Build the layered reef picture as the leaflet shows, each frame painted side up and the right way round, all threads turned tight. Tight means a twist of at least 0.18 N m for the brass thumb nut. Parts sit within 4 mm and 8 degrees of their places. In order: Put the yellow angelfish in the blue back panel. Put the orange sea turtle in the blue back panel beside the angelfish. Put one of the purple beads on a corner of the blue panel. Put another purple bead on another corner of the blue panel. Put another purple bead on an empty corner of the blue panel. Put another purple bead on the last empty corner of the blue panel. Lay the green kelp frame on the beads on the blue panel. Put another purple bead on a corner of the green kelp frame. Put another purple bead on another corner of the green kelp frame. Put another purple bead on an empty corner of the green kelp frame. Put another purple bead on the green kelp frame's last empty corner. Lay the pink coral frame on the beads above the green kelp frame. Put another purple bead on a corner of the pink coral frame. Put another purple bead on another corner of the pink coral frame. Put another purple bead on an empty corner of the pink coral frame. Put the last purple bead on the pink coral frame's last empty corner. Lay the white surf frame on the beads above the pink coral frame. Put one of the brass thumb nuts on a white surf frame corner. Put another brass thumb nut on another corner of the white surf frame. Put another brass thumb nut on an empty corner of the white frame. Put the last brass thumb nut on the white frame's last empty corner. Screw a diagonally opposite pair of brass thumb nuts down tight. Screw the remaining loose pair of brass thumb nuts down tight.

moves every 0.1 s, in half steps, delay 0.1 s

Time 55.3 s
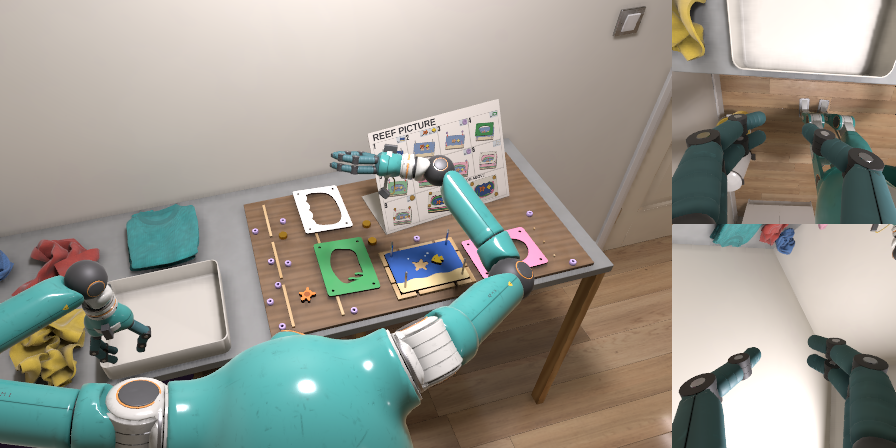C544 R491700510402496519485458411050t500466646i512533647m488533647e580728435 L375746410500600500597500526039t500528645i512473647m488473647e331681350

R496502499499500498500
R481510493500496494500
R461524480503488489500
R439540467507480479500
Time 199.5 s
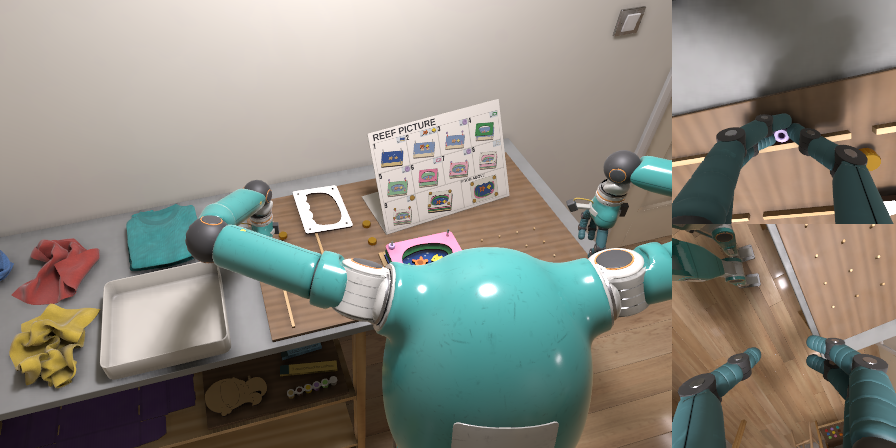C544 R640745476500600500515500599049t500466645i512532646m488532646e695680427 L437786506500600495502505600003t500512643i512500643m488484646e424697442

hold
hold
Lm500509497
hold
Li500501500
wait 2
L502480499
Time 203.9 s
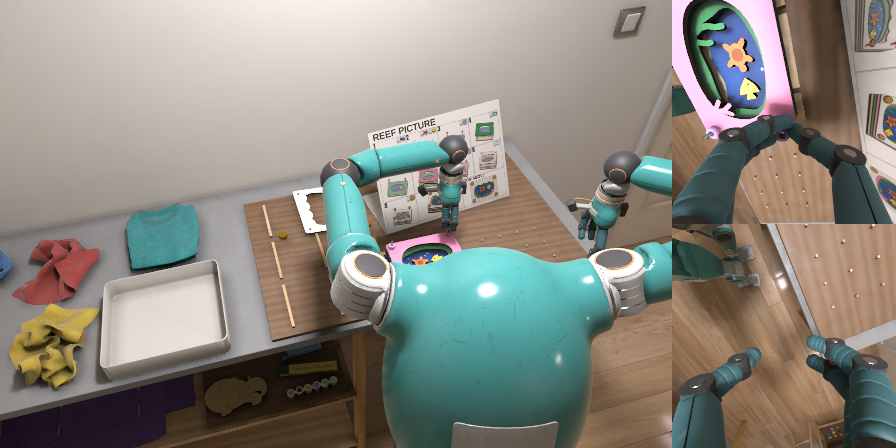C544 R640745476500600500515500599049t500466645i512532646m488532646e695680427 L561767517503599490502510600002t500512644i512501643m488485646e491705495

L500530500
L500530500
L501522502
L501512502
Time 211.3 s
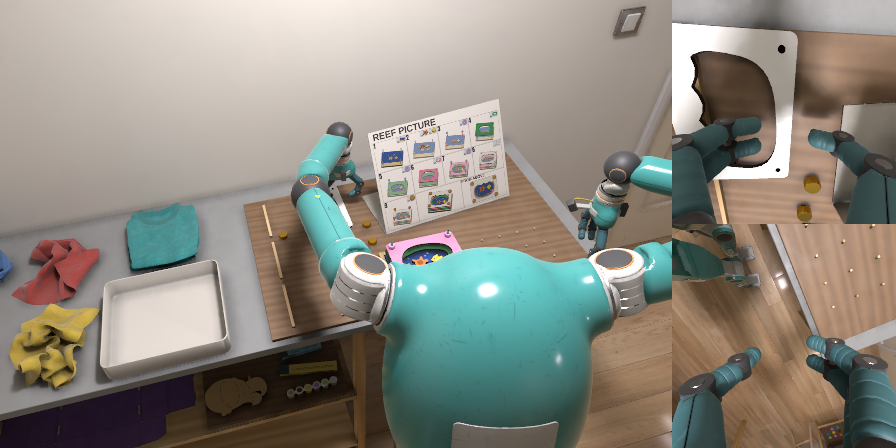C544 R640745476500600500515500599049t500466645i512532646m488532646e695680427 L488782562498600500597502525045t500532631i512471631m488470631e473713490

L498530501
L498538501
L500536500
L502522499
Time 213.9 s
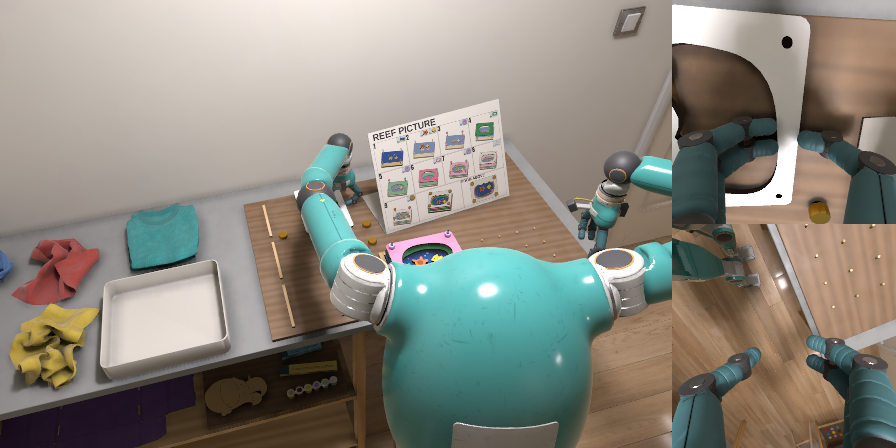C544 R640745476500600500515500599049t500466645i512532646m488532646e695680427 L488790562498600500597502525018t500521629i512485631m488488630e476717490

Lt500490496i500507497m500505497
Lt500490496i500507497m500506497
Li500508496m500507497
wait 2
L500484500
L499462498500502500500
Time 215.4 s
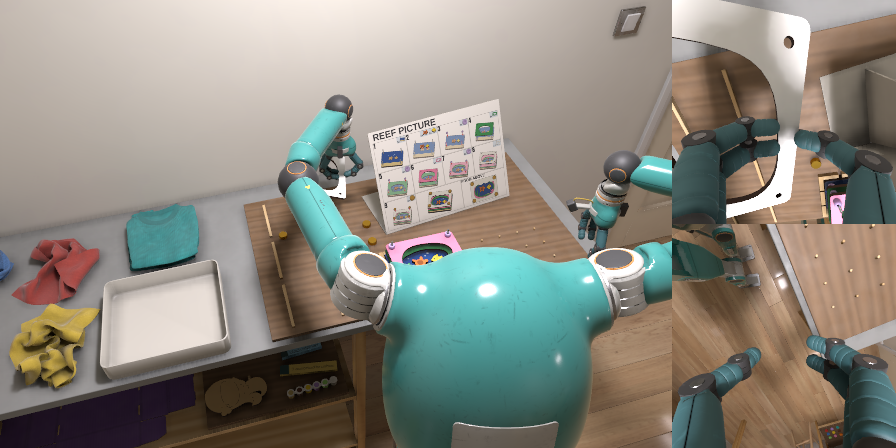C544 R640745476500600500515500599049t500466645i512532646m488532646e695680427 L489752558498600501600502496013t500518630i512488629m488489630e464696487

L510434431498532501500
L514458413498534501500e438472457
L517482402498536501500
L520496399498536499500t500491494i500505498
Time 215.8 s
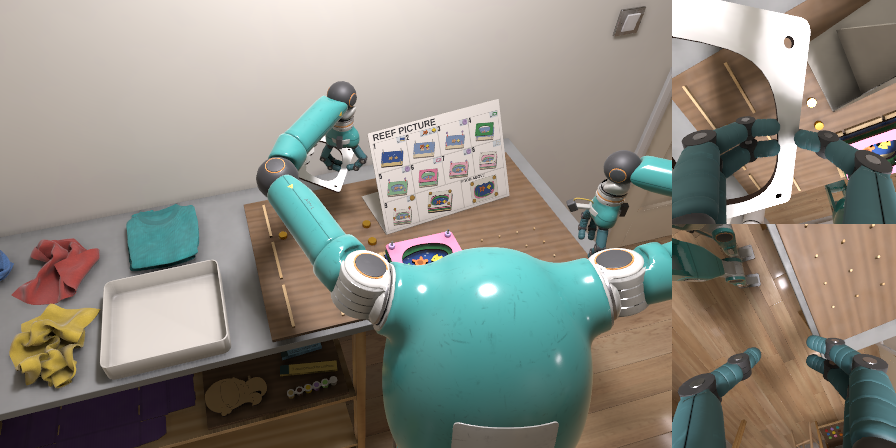C544 R640745476500600500515500599049t500466645i512532646m488532646e695680427 L492739542498600502596502471013t500518630i512488630m488489630e451690478

L530502398498536499500
L540502404498536501500
L554502410498536501500
L567502419498536499500
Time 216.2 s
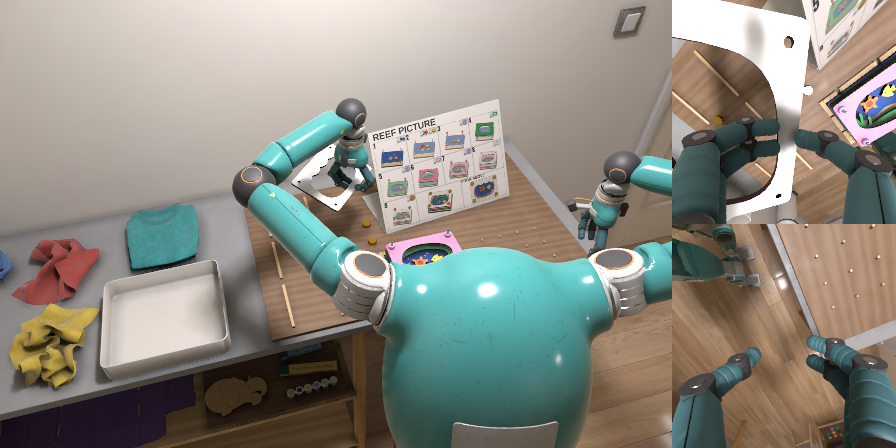C544 R640745476500600500515500599049t500466645i512532646m488532646e695680427 L499739521498600502584503446013t500518630i512488630m488489630e444689472

L580502430499536498500
L588500443500536500500e536496532
L592500450498536501500e551494542
L594502451498534501500
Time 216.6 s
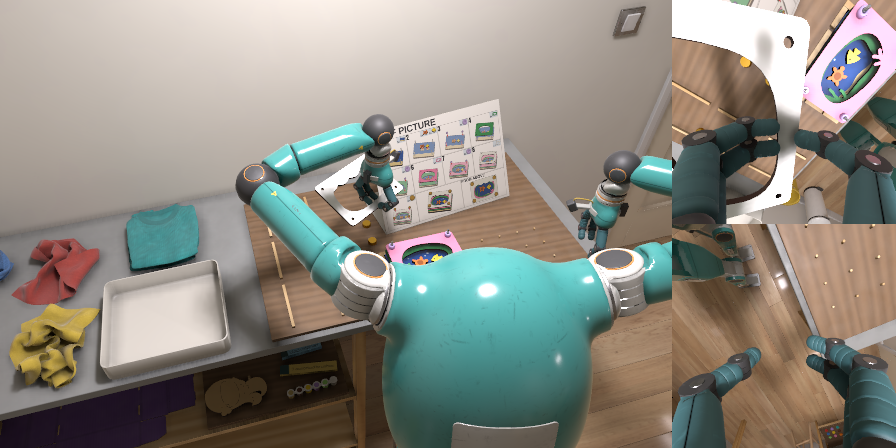C544 R640745476500600500515500599049t500466645i512532646m488532646e695680427 L517739507499600503566503425013t500519630i512488630m488489630e451689477

L595504453500532500500
L591508454500532500500
L584530458500530500500
L573556463500528500500
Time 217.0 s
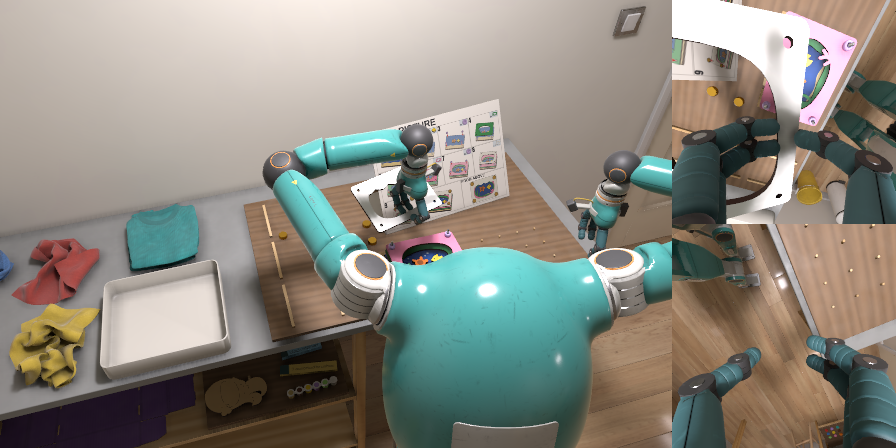C544 R640745476500600500515500599049t500466645i512532646m488532646e695680427 L537741497499600502546503411013t500519630i512488630m488489630e466691487

L553580473500526500500
L535590484499524498500
L516586491499520498500
L505572496500514500500
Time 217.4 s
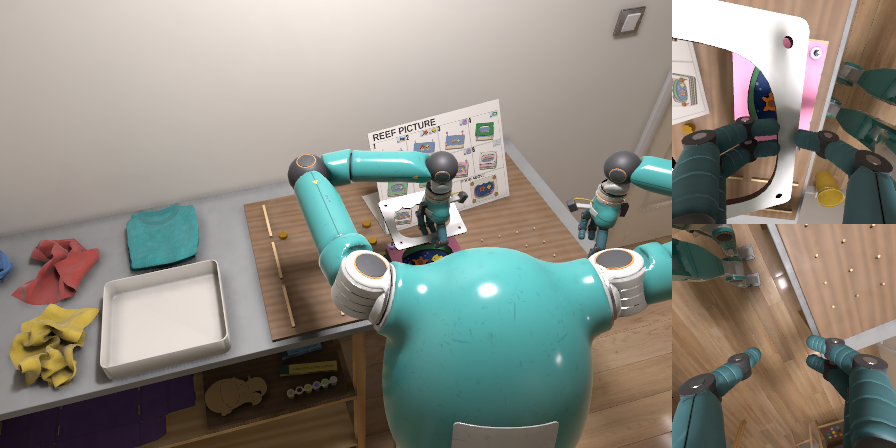C544 R640745476500600500515500599049t500466645i512532646m488532646e695680427 L547758492499600502528502404013t500519630i512488630m488489630e474702491

L501540498t500490493i500505499m500504498
L500512500502502499500
hold
hold
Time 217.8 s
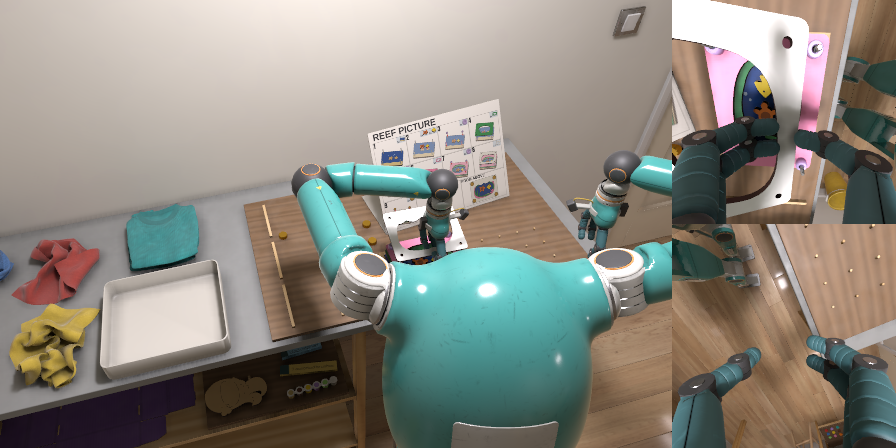C544 R640745476500600500515500599049t500466645i512532646m488532646e695680427 L548766491499600503523503403013t500518630i512487631m488489630e474705491

hold
hold
L506502484486498495500e498502499
L510506470471498491500
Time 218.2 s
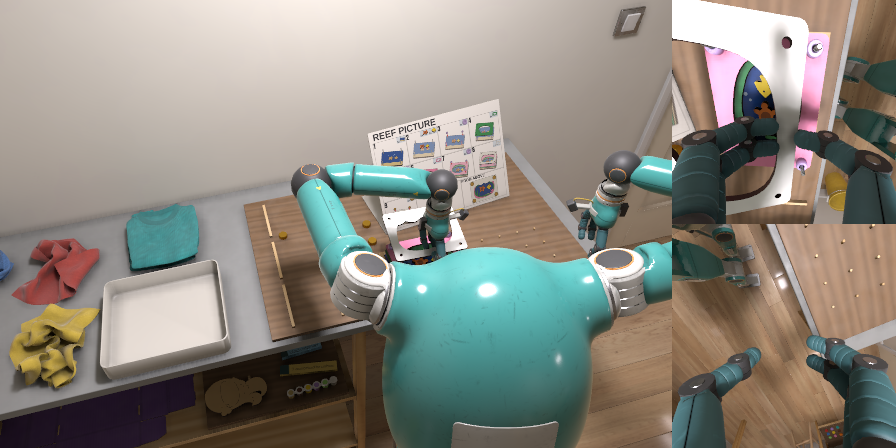C544 R640745476500600500515500599049t500466645i512532646m488532646e695680427 L548766490500600499524499403013t500518629i512487631m488488630e474705491

L510510468471498491500
L509514473475498492500
L506514484484498494500
L502514491491500498500
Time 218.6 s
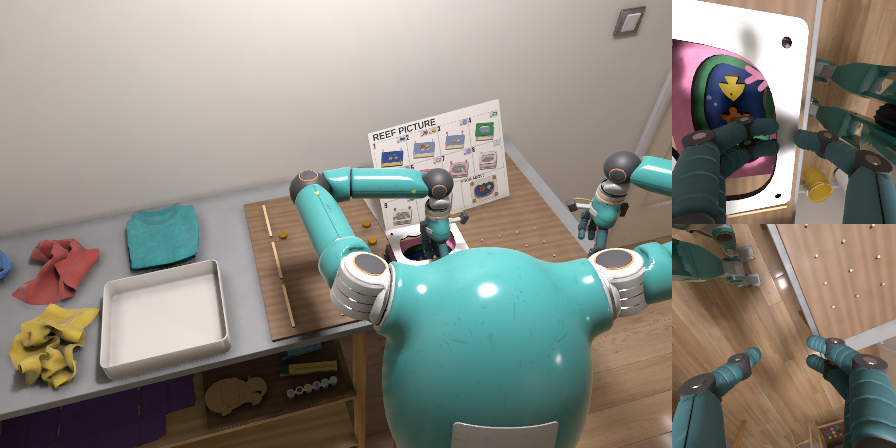C544 R640745476500600500515500599049t500466645i512532646m488532646e695680427 L550769484506598480525479405013t500518629i512487631m488488630e472710490

L501516496
L502518499
L500514500
L500510500
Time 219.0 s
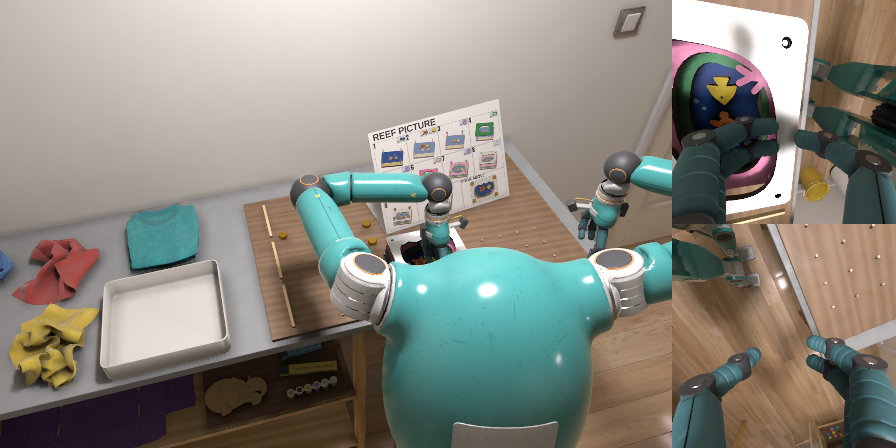C544 R640745476500600500515500599049t500466645i512532646m488532646e695680427 L550772483506598479525478406014t500518629i512487631m488488630e473712490

L500512500
L500512500
L500508500
hold
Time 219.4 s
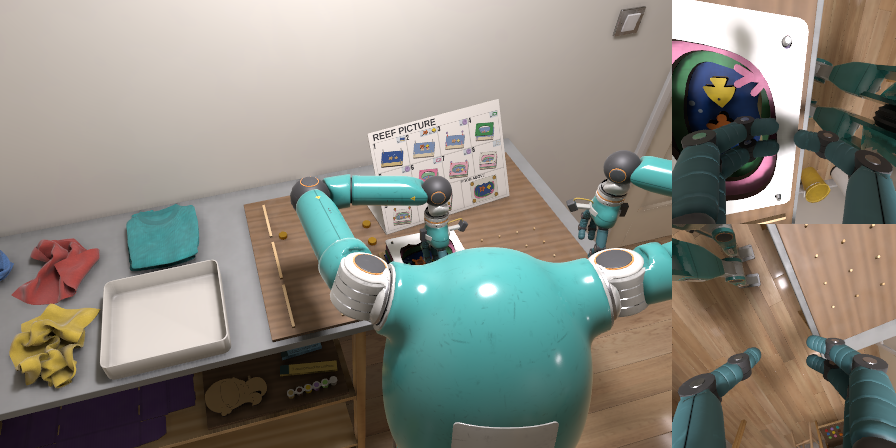C544 R640745476500600500515500599049t500466645i512532646m488532646e695680427 L550774483506598479524478406013t500518629i512487631m488488630e473714490

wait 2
L500500500t500495497i500503499m500503499
L500502500t500500501i500501500m500501500
Lt500502500i500499500m500498500
Lt500503500i500497500m500497500
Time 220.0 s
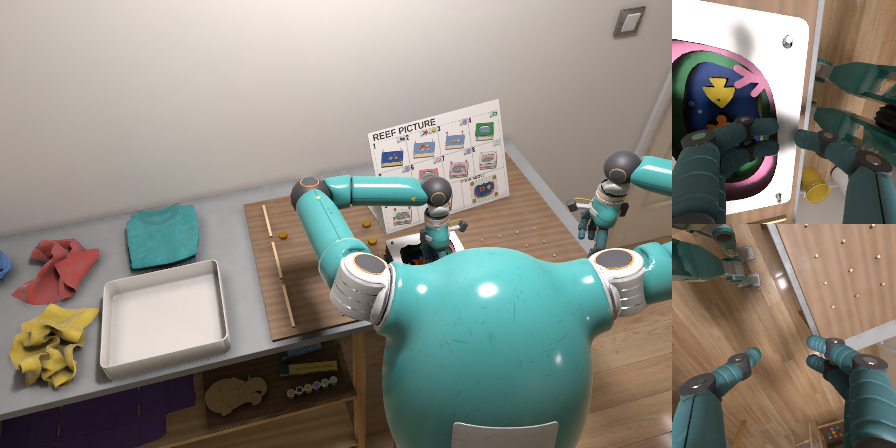C544 R640745476500600500515500599049t500466645i512532646m488532646e695680427 L550774483506598479524478406015t500519630i512487631m488488630e473714490

Lt500504499i500496500m500496500
L500496500t500507500i500491500m500491500
L500476500t500504500
L500456500t500501500
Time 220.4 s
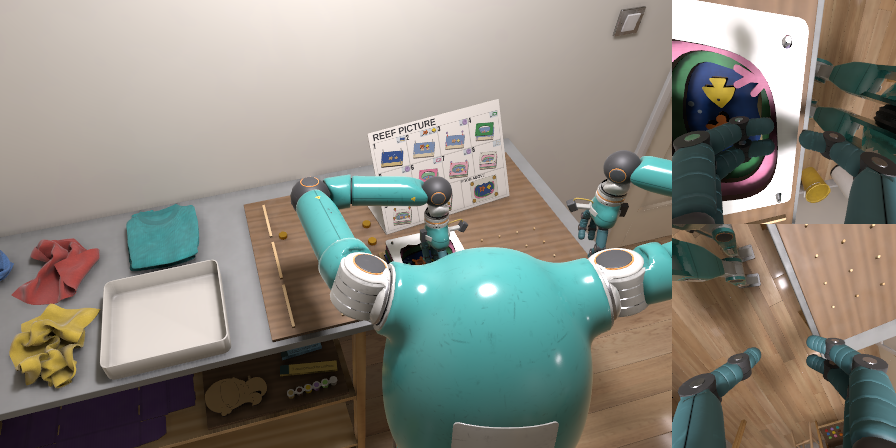C544 R640745476500600500515500599049t500466645i512532646m488532646e695680427 L550772483506598479524478406028t500525630i512479631m488480630e473713490

L500448500
L500452500i500500499
L500470500t500499500
L500490500
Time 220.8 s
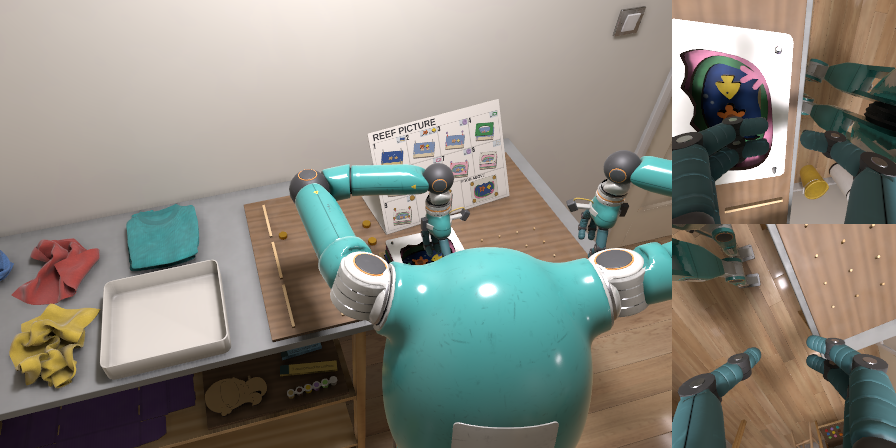C544 R640745476500600500515500599049t500466645i512532646m488532646e695680427 L550763483506598479525478405029t500524629i512478630m488478630e473707491

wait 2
Lt500502502i500498502m500497502
Lt500512510i500487511m500487511
Lt500531517i500468517m500468517
Lt500541514i500461514m500461514
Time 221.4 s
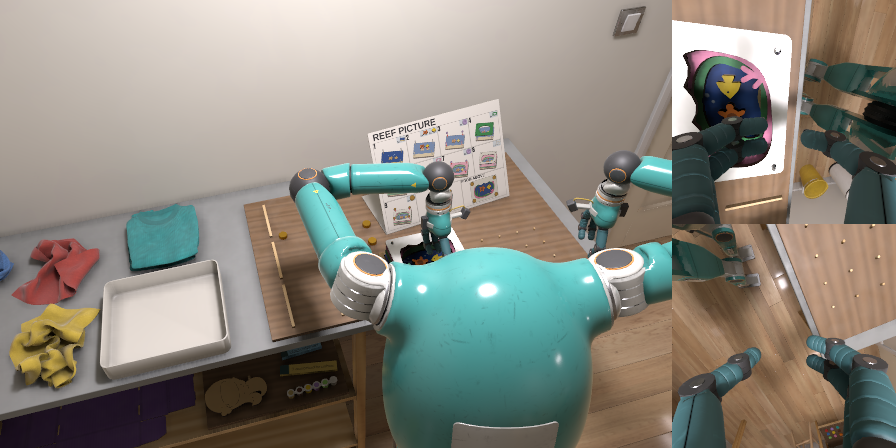C544 R640745476500600500515500599049t500466645i512532646m488532646e695680427 L550763483506598479525478406044t500531636i512470638m488470638e473707491

Lt500537506i500466506m500467506
hold
Lt500510498i500489498m500489498
hold
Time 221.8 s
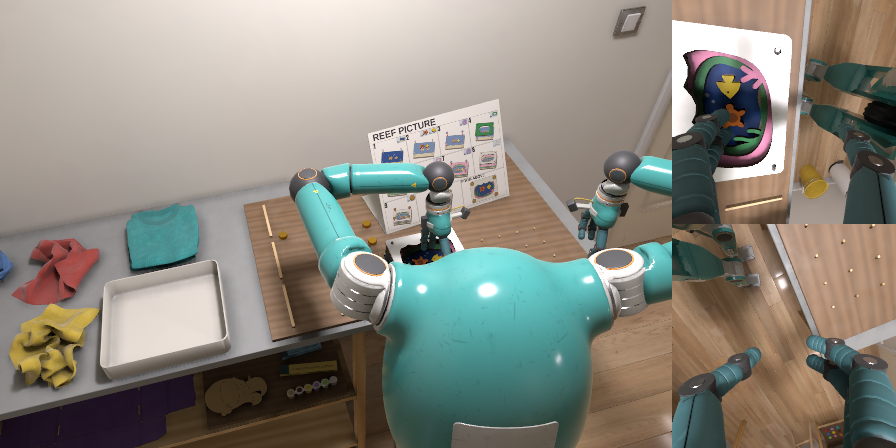C544 R640745476500600500515500599049t500466645i512532646m488532646e695680427 L550763483506598479525478406125t500573646i512430648m488431648e473707491

Lm500496499
L494492502500496500500t500492500i500508500m500508500
L483480507501488502500t500488500i500512500m500512500
L462476519500476506500t500489500i500512500m500511500
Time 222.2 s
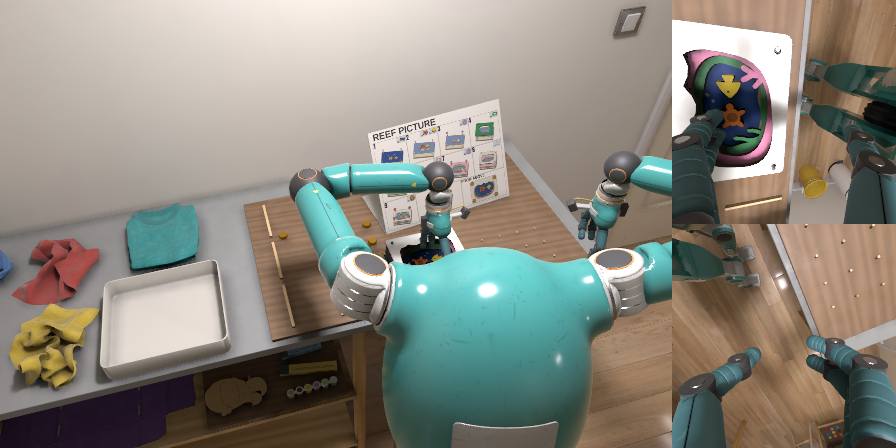C544 R640745476500600500515500599049t500466645i512532646m488532646e695680427 L549762483506598479527478406121t500570646i512432647m488432647e471706490

L436480532500462508500t500491499i500511499m500510499
L418486541501448510500t500494500i500511500m500511500
L406494544499438513500t500494500i500512500m500511500
L403500547500434515500t500494500i500512500m500512500e432474454
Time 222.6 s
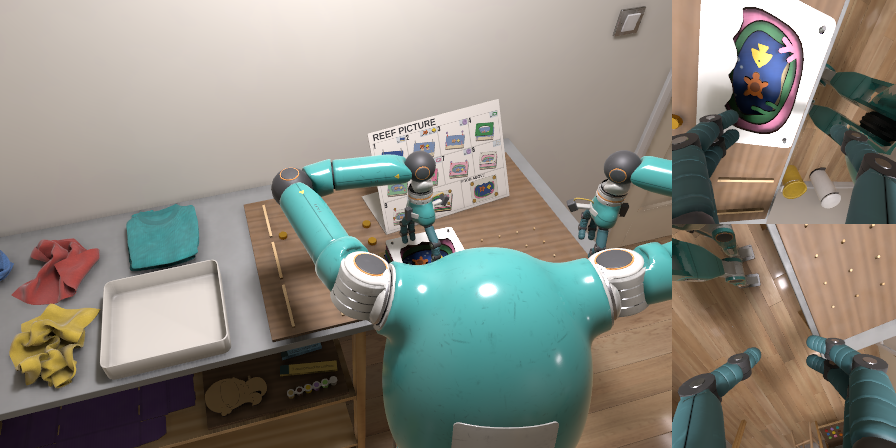C544 R640745476500600500515500599049t500466645i512532646m488532646e695680427 L535758491506598482556481419095t500558646i512447647m488446647e457702483

L403500547500428515500t500493500i500512500m500511500
L405498547502424514500t500492500i500512500m500512500
L403502545500420515500t500491500i500512500m500512500
L403500547502418514500t500491500i500505500m500505500
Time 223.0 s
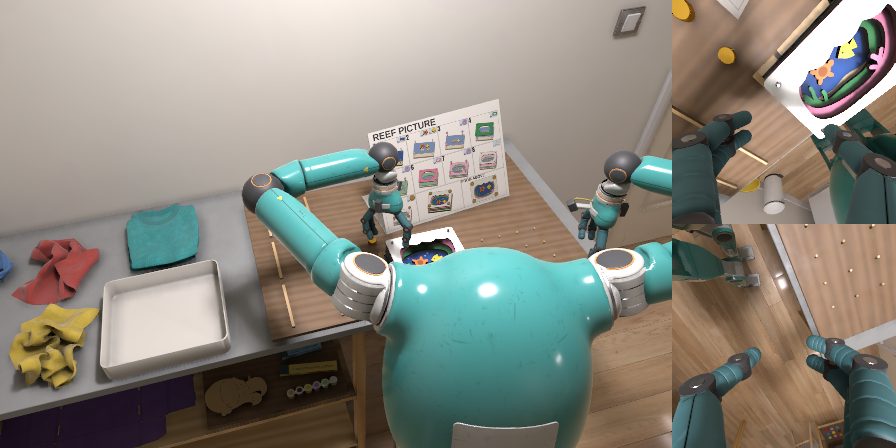C544 R640745476500600500515500599049t500466645i512532646m488532646e695680427 L513758501505599485592489462072t500550646i512461647m488460647e444697473

L403500547502418514500t500491500i500505500m500505500
L405500547502418514500t500491500m500504500
L404500545502416514500t500498500i500501500m500501500
L403500545503414512500t500496499i500505499m500505499
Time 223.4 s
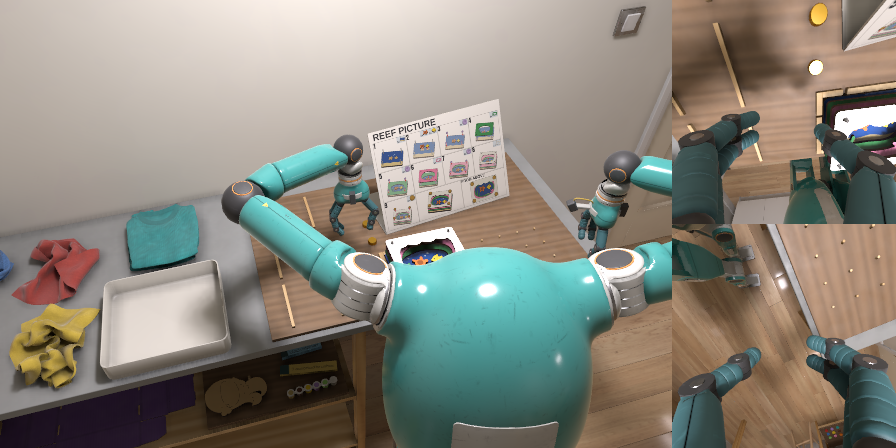C544 R640745476500600500515500599049t500466645i512532646m488532646e695680427 L492758511504599488597499523055t500539646i512467647m488466647e437695465

L405500547503416510500t500496500i500501500m500501500e483486476
L403500547503418510500t500495500
L405500547505420509500t500496500i500501500m500502500
L403504547505422509500i500499500m500499500
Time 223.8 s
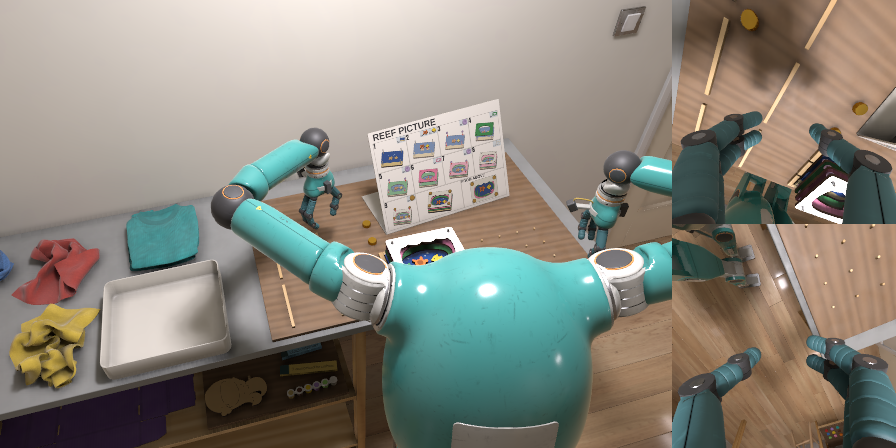C544 R640745476500600500515500599049t500466645i512532646m488532646e695680427 L471758521502600492565505576050t500535646i512469647m488468647e434693460

L405512547504426507500m500499500
L416532542504432505500m500499500
L430558534504438505500
L451574524503448503500
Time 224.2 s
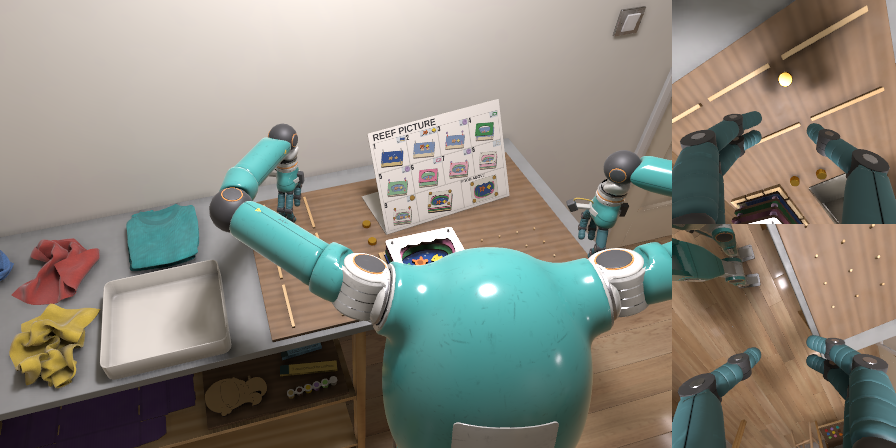C544 R640745476500600500515500599049t500466645i512532646m488532646e695680427 L451763530501600495515504599049t500534646i512468646m488468647e434697461

L475576513503460503500
L491558505503474503500
L498526501
hold
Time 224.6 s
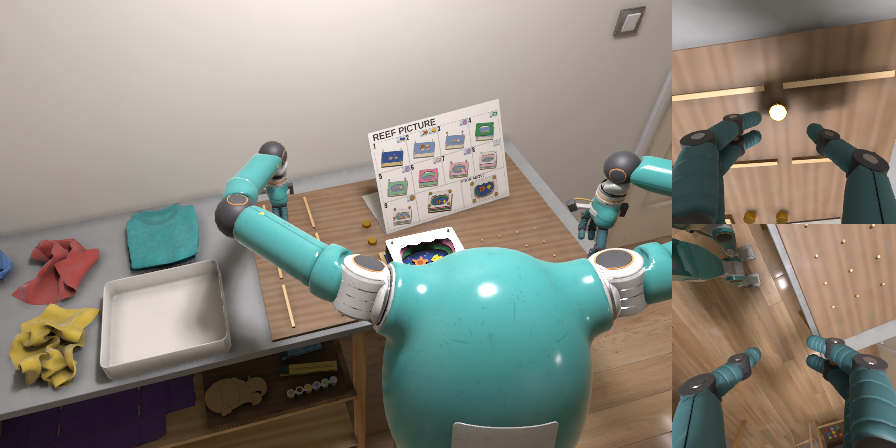C544 R640745476500600500515500599049t500466645i512532646m488532646e695680427 L446776533500600497489503599049t500534646i512468646m488468647e435702463

L500500500500500500500
hold
hold
L499514496t500495500i500505500m500505500
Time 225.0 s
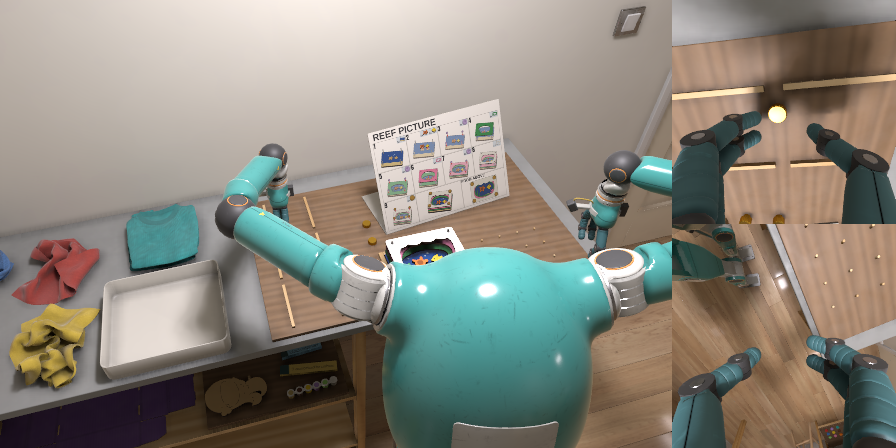C544 R640745476500600500515500599049t500466645i512532646m488532646e695680427 L446777533500600497489503599049t500534646i512468646m488468647e435702463

L496530493
L493538491t500495500i500505500m500505500
L494534493t500495500i500505500m500505500
L497522497t500495500i500505500m500505500
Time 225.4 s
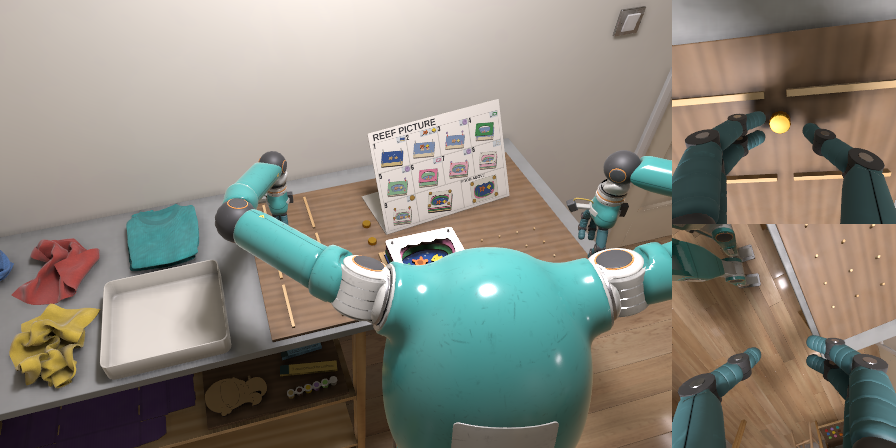C544 R640745476500600500515500599049t500466645i512532646m488532646e695680427 L445784531500600497489503599037t500528646i512474646m488473647e435704462

L500512500t500495500i500505500m500505500
Lt500495500i500505500m500505500
L500502500t500495500i500505500m500505500
Lt500495500i500505500m500505500
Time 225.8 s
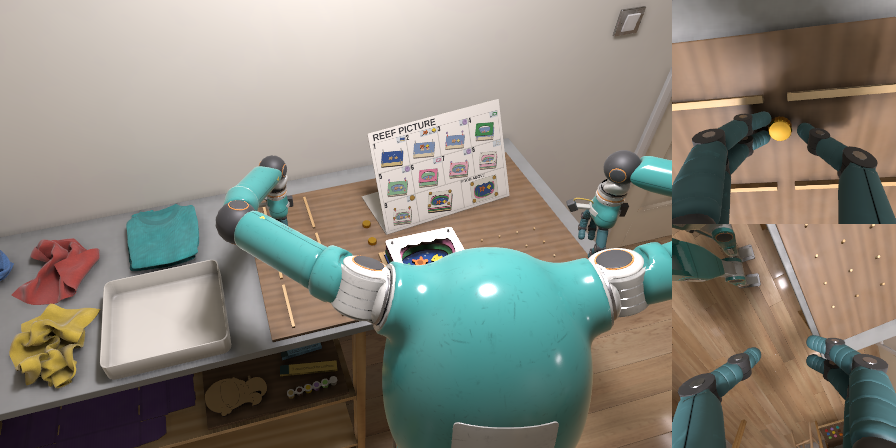C544 R640745476500600500515500599049t500466645i512532646m488532646e695680427 L445785531500600497489503599025t500521646i512479646m488479647e435705462

Lt500495500i500505500m500505500
Lt500495500i500505500m500505500
Lt500499500i500502500m500502500
Lt500495498i500503499m500504499
Lt500490496i500507497m500507497
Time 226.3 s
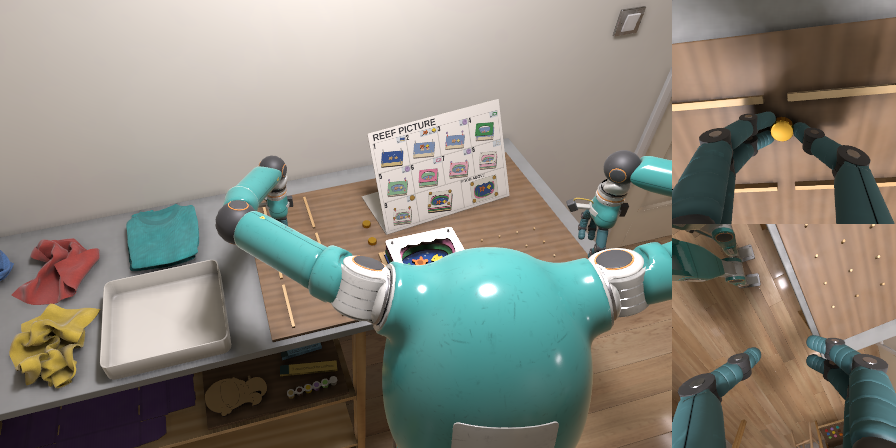C544 R640745476500600500515500599049t500466645i512532646m488532646e695680427 L445785531500600497489503599019t500518646i512483647m488482647e435705462

Lt500487494i500510496m500510496
hold
L500496500t500487495m500510497
L500482500500498500500i500510497
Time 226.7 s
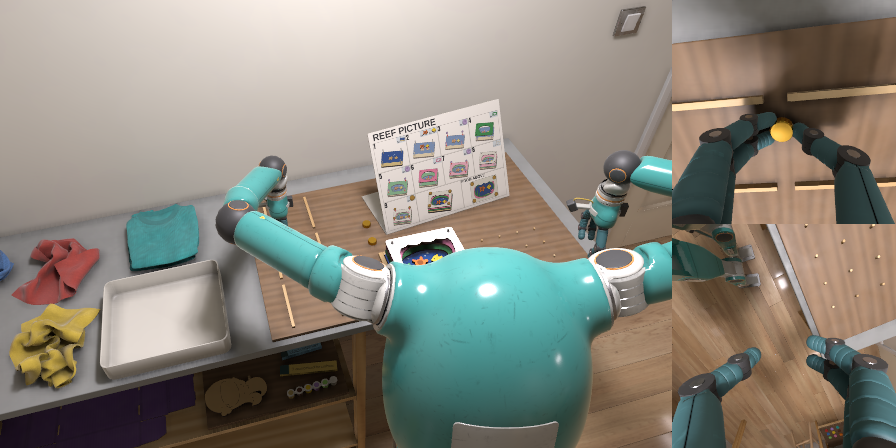C544 R640745476500600500515500599049t500466645i512532646m488532646e695680427 L445785531500600497489503599016t500516645i512484646m488483646e435705462

L506464498502496499500
L528450490502484499500
L555444483500472500500e495464491
L579450476498462501500e499466496
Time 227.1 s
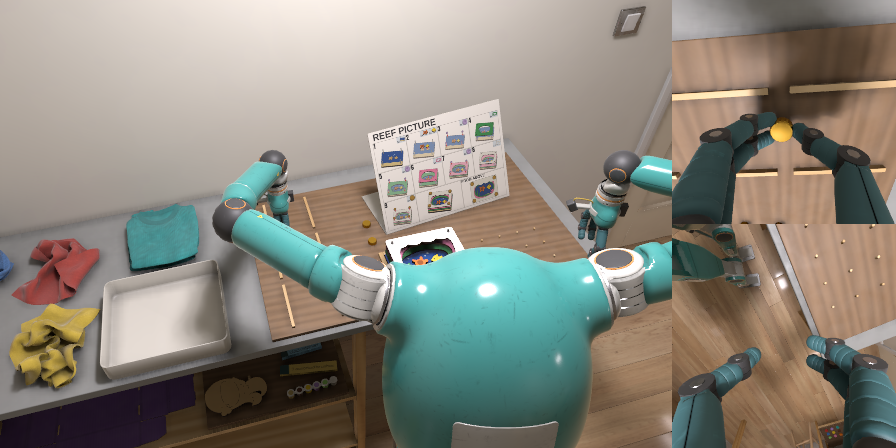C544 R640745476500600500515500599049t500466645i512532646m488532646e695680427 L449777530500600498480502598016t500516645i512484646m488483647e433700460

L592464473498456501500
L595474470498452499500
L598468471499448498500
L597474469499444498500
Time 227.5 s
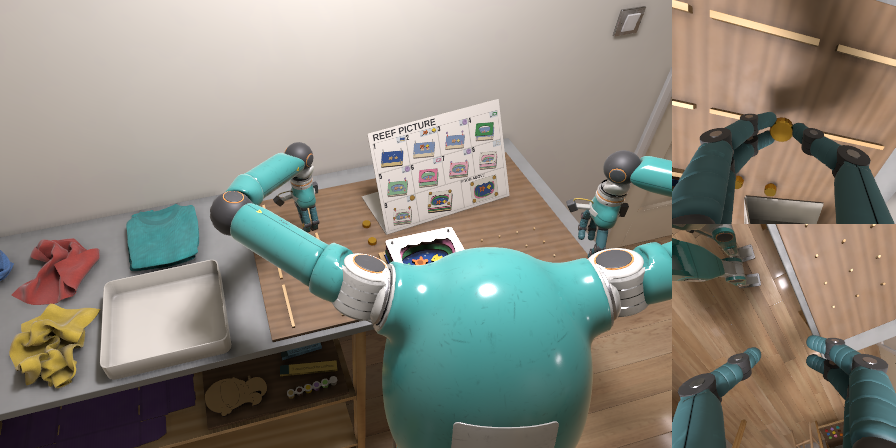C544 R640745476500600500515500599049t500466645i512532646m488532646e695680427 L469769524501600498449502586016t500516645i512484646m488483647e434696461

L598474471500442500500
L600474471498442499500
L600472471498444499500
L597474469498446499500e532488535
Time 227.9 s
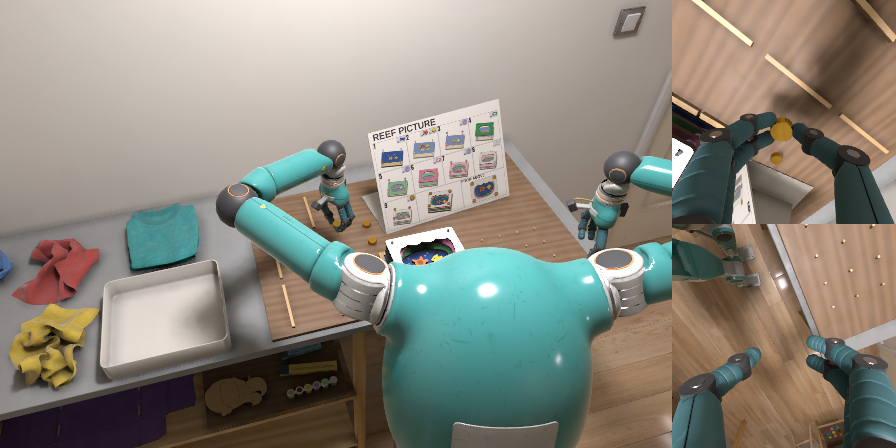C544 R640745476500600500515500599049t500466645i512532646m488532646e695680427 L491763518502600499418502558016t500516645i512484646m488483647e439695467

L598474471499448498500
L598476471499450498500
L594484472498456501500
L580498476498466501500
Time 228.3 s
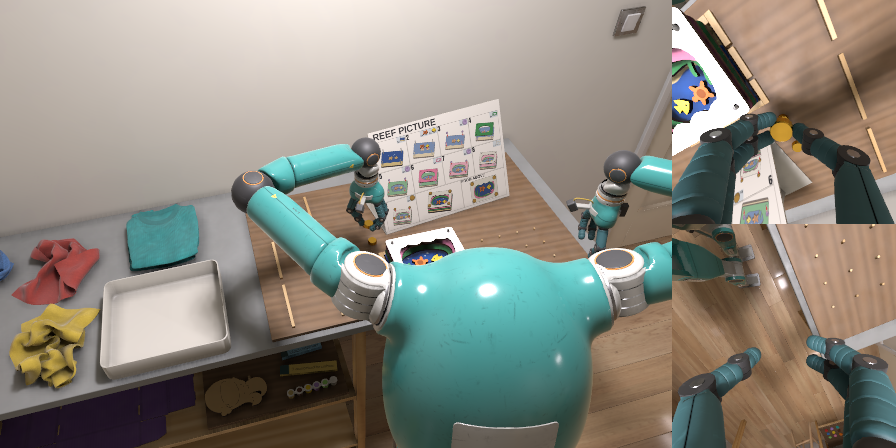C544 R640745476500600500515500599049t500466645i512532646m488532646e695680427 L512758511502600500403502524016t500516645i512484646m488483647e448693476

L559514482499476498500
L532514489499486498500t500488496m500511496
hold
hold
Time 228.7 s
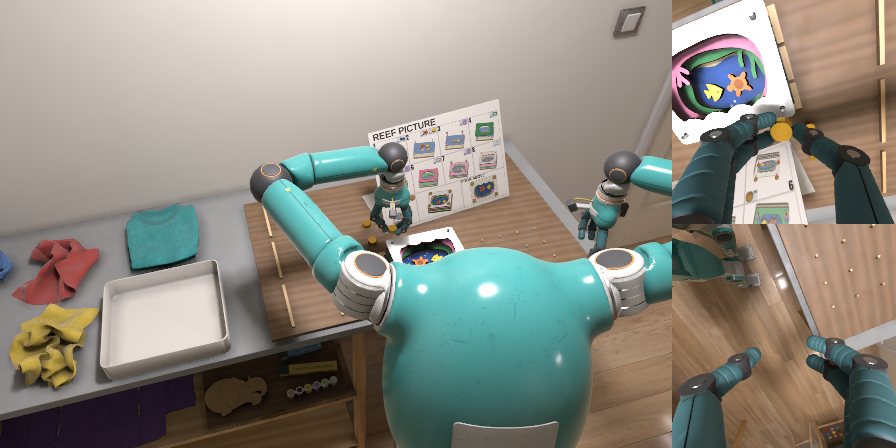C544 R640745476500600500515500599049t500466645i512532646m488532646e695680427 L523760508502600499400502509016t500516645i512484646m488483647e453694480

hold
hold
hold
L498510494
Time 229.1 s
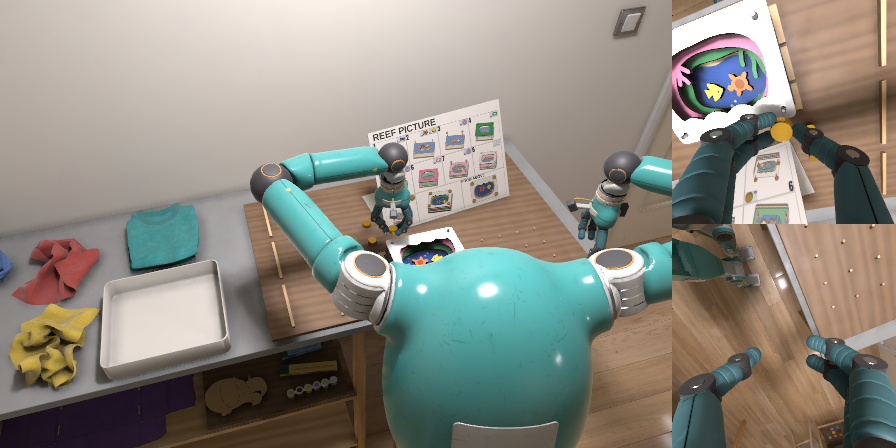C544 R640745476500600500515500599049t500466645i512532646m488532646e695680427 L523760508502600499400503509016t500516645i512484646m488483647e453694480

L499518488
L499522488
L500522492501500498500
L499520496
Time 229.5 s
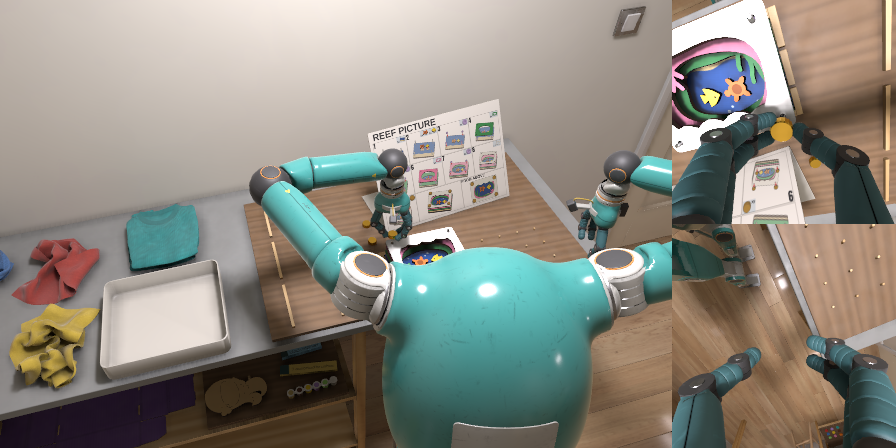C544 R640745476500600500515500599049t500466645i512532646m488532646e695680427 L522764506503600500400503509016t500516645i512484646m488483647e452697479

L499516498500500500500
L500512500
L501510502500508500500
L501506502500548500500e502498501
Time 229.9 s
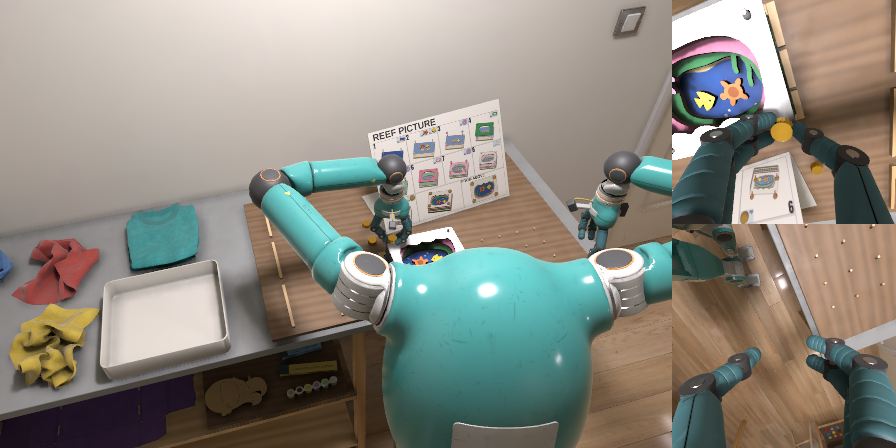C544 R640745476500600500515500599049t500466645i512532646m488532646e695680427 L522767506503600500401503511016t500516645i512484646m488483647e452698479

L501502502500590500500
L501500502500610500500
L501500502500614500500
L501500502502616499500
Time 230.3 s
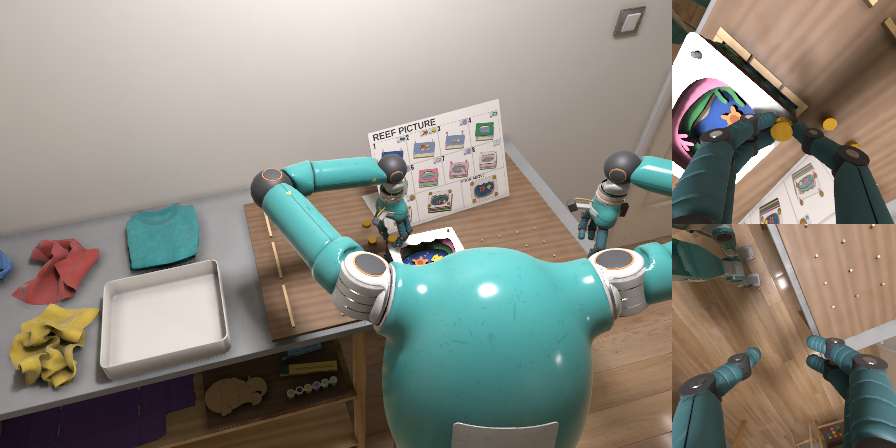C544 R640745476500600500515500599049t500466645i512532646m488532646e695680427 L522767506502600497434503575016t500516645i512484647m488483647e453698480

L502500501502616499500e508496506
L502500501501616502500
L502500499501614502500
L502500499500616500500
